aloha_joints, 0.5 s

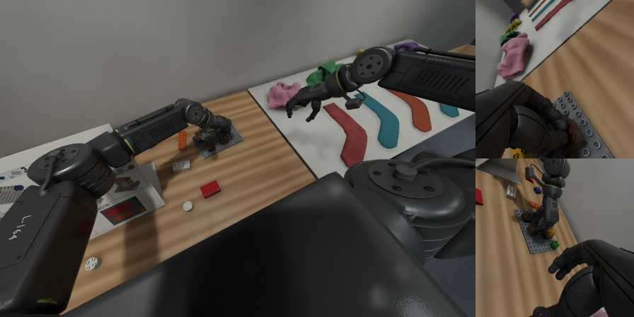R joints 62 109 -68 127 112 -47 -29, 355 -374 192, 0 0 -100, 77 64 0, 44, tips 13 11 104, 20 68 105, 5 68 105, -8 34 55, -18 33 50. L joints 74 2 -94 67 92 -44 -26, 500 -160 45, 1 -1 -100, -9 100 -1, 0, tips 12 -32 104, 19 -44 104, 5 -45 105, -8 -34 56, -18 -33 50. Torso joints 667. Base. Camera 108 -31 561, 45 -22 -86, -45 -90 0
[1.292, 0.029, -1.646, 1.163, 1.611, -0.776, -0.446, 0.00, 0.012, -0.032, 0.104, 0.019, -0.044, 0.104, 0.005, -0.045, 0.105, -0.008, -0.034, 0.056, -0.018, -0.033, 0.050, 1.083, 1.910, -1.187, 2.210, 1.948, -0.825, -0.505, 0.55, 0.013, 0.011, 0.104, 0.020, 0.068, 0.105, 0.005, 0.068, 0.105, -0.008, 0.034, 0.055, -0.018, 0.033, 0.050, 0.667, 0.000, 0.000, 0.000]

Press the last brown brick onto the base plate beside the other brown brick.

[1.345, 0.050, -1.650, 1.217, 1.627, -0.798, -0.401, 0.06, 0.013, -0.031, 0.105, 0.020, -0.048, 0.105, 0.006, -0.048, 0.105, -0.008, -0.034, 0.056, -0.018, -0.033, 0.050, 1.085, 1.915, -1.184, 2.215, 1.950, -0.827, -0.503, 0.54, 0.013, 0.011, 0.104, 0.019, 0.067, 0.105, 0.005, 0.068, 0.105, -0.008, 0.034, 0.055, -0.018, 0.033, 0.049, 0.666, 0.000, 0.000, 0.000]
